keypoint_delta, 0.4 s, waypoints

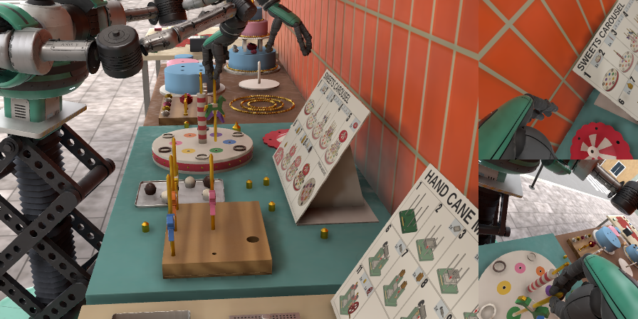R -69 348 1516, 0 100 0, -59 0 81, 0, tips 15 42 122, 22 57 125, 6 57 125, -10 40 66, -21 39 59. L 141 313 1694, -1 100 0, -92 -1 39, 96, tips 15 12 123, 21 -106 124, 4 -106 125, -13 -107 122, -28 -104 102. Base. Camera 573, 0 37 93, 100 1 0

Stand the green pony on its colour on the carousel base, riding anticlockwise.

R500518501498500503502500495t500504499i500497499m500499500r500500500l500500500 L500500499 B500500500
